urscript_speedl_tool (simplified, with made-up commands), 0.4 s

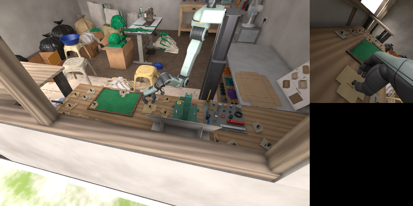R -63 812 834, 0 100 0, -99 0 12, 25, tips 19 34 149, 31 78 150, 8 78 149, -13 48 80. Base. Camera 886, -2 70 71, 100 2 0

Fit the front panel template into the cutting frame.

speedl(in_tool([0.000, 0.000, 0.089, 0.00, 0.00, 0.00]), a=5)
rq_move(213)
set_thumb([0.000, 0.007, 0.000])
set_index([0.001, -0.005, 0.000])
set_middle([0.000, -0.003, 0.000])
set_ring([0.000, 0.001, 0.002])
set_base([0.000, 0.000, 0.000])
